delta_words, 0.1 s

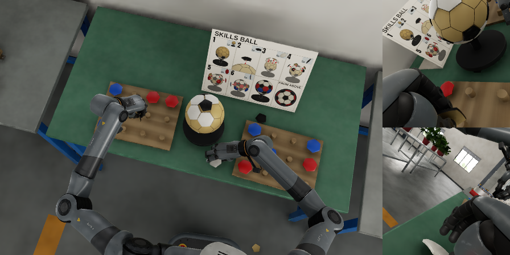R 100 1527 387, -37 93 0, -93 -37 0, 36, tips 17 21 123, 26 74 125, 6 73 124, -13 40 66. L -207 1406 538, -1 100 1, -84 -1 -54, 0, tips 17 -40 123, 24 -54 125, 6 -56 124, -14 -42 56. Base. Camera 2334, 0 95 33, 100 0 0

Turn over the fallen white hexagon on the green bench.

R right 3 up 1 open 9t500493500i501507500m500506500r500500500 L open 1t502490496i500506498m500504498r500500500 B500500500
